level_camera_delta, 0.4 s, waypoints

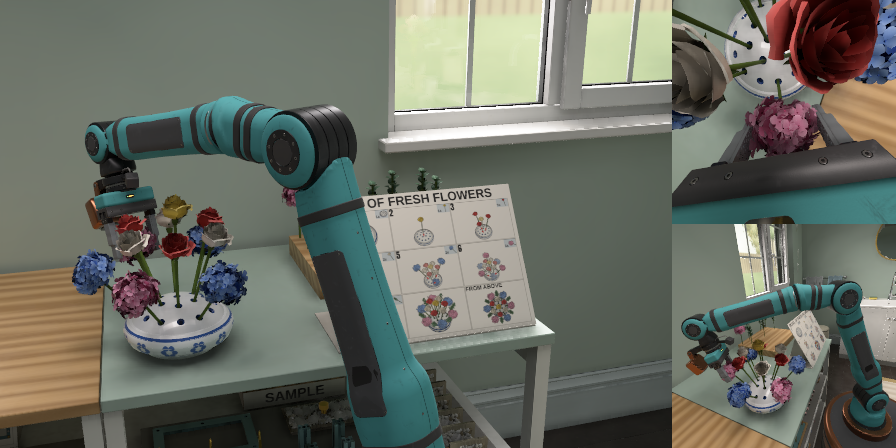R -413 498 1418, 21 94 -26, -70 -4 -71, 76. Base. Camera 1423, 0 30 95, 100 1 0

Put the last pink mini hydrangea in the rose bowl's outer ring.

R499498501500500500512 B500500500
